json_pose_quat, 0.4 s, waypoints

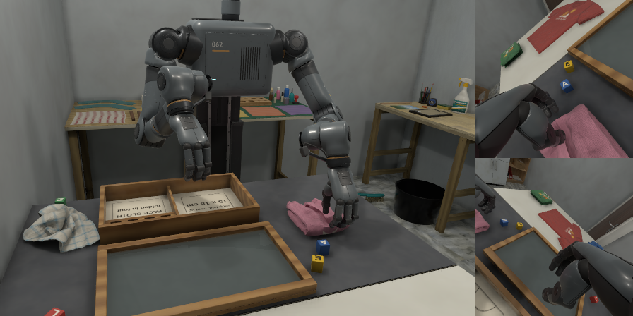R 496 -219 203, -6 -1 -100, 98 17 -6, 35, tips 17 21 124, 26 72 125, 6 72 125, -15 73 121. L 561 142 58, -23 -1 -97, -97 2 23, 35, tips 17 -21 124, 26 -73 125, 6 -73 124, -15 -73 121. Base. Camera 1278 -391 541, -88 31 -36, 32 95 4
{"right": {"position": [0.496, -0.219, 0.203], "rotation": [0.021, -0.643, -0.765, 0.022], "gripper": 0.035, "thumb": [0.017, 0.021, 0.124], "index": [0.026, 0.072, 0.125], "middle": [0.006, 0.072, 0.125], "ring": [-0.015, 0.073, 0.121]}, "left": {"position": [0.561, 0.142, 0.058], "rotation": [0.084, 0.695, -0.710, -0.077], "gripper": 0.035, "thumb": [0.017, -0.021, 0.124], "index": [0.026, -0.073, 0.125], "middle": [0.006, -0.073, 0.124], "ring": [-0.015, -0.073, 0.121]}, "base": [0.000, 0.000, 0.000]}

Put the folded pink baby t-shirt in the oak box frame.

{"right": {"position": [0.520, -0.077, 0.178], "rotation": [0.037, -0.592, -0.804, 0.049]}, "left": {"position": [0.560, 0.156, 0.083], "rotation": [0.072, 0.643, -0.758, -0.077], "thumb": [0.017, -0.020, 0.123]}}
